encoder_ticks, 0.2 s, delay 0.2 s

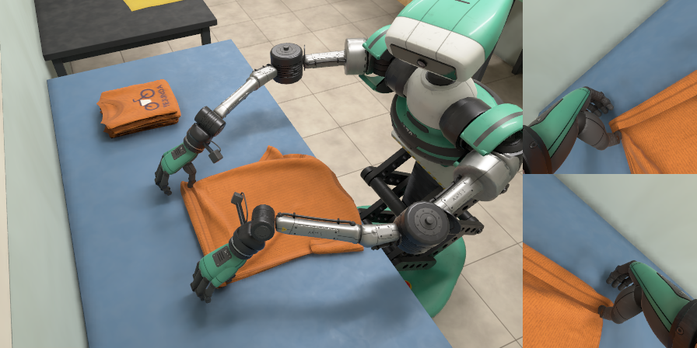R joints 102 29 -86 60 -120 59 -138, 768 -180 824, 4 -1 -100, 100 -5 4, 46, tips 15 16 125, 21 77 125, 4 77 126, -12 77 122, -28 80 109. L joints 95 20 -70 52 52 -61 31, 782 139 825, 4 0 -100, -100 3 -4, 45, tips 15 -17 124, 21 -77 125, 4 -77 126, -13 -77 121, -27 -79 110. Torso joints 132. Base. Camera 903 657 1753, -29 -62 -73, -91 42 0
3209,2374,1072,2735,688,2717,473,46,15,16,125,21,77,125,4,77,126,-12,77,122,-28,80,109,3129,2275,1255,2642,2641,1350,2406,45,15,-17,124,21,-77,125,4,-77,126,-13,-77,121,-27,-79,110,132,0,0,2048

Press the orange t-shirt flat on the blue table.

3204,2353,1068,2696,659,2669,477,46,15,16,124,21,77,126,4,77,125,-13,77,122,-28,79,109,3129,2252,1256,2598,2616,1407,2399,45,15,-17,124,21,-77,125,4,-77,125,-13,-76,121,-27,-79,110,132,0,0,2048
